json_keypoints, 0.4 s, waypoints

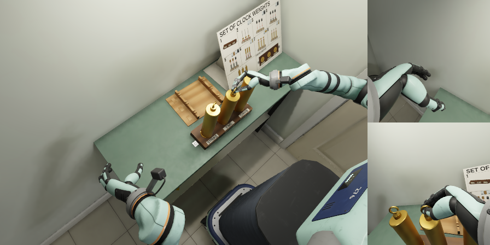R 476 -95 259, 15 85 -50, 98 -18 0, 0, tips 12 37 103, 20 43 106, 7 44 105. L 468 350 322, 63 -44 -64, -58 -82 0, 66, tips 13 0 105, 20 -79 106, 5 -79 105. Base. Camera 265 337 866, 34 -31 -89, -65 -76 2
{"right": {"points": [457.5, -196.7, 319.6, 465.9, -92.8, 259.3, 485.6, -96.3, 259.3], "thumb": [12.0, 37.5, 103.1], "index": [20.2, 43.5, 105.5], "middle": [6.7, 43.7, 105.1]}, "left": {"points": [392.9, 402.9, 398.8, 443.5, 314.7, 321.7, 493.3, 385.3, 322.1], "thumb": [12.5, 0.0, 104.9], "index": [19.9, -78.9, 105.7], "middle": [5.3, -79.0, 105.2]}, "base": [0.0, 0.0, 0.000]}

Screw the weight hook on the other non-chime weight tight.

{"right": {"points": [448.6, -193.8, 317.3, 469.0, -91.4, 257.3, 488.1, -97.2, 257.3], "thumb": [16.9, 62.7, 88.0], "index": [15.4, 27.3, 97.3], "middle": [3.4, 29.5, 96.6]}, "left": {"points": [393.2, 403.9, 398.6, 443.3, 315.3, 321.5, 493.5, 386.3, 321.7], "thumb": [12.4, -0.1, 104.9], "index": [19.9, -78.7, 105.7], "middle": [5.2, -78.9, 105.3]}, "base": [-0.1, -0.6, 0.000]}
